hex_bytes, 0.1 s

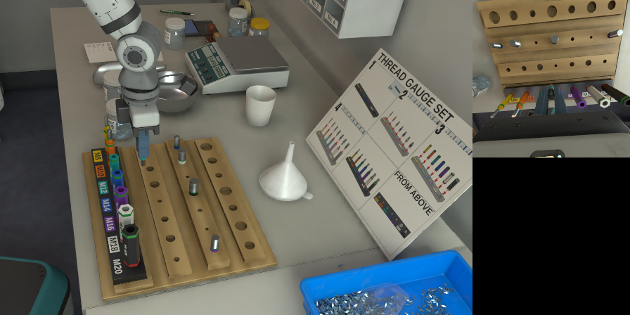R -123 627 770, 1 100 0, 31 0 -95, 11. Base. Camera 782, 7 63 77, 99 -10 0

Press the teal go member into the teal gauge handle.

7487837C8800800800FFF800800800
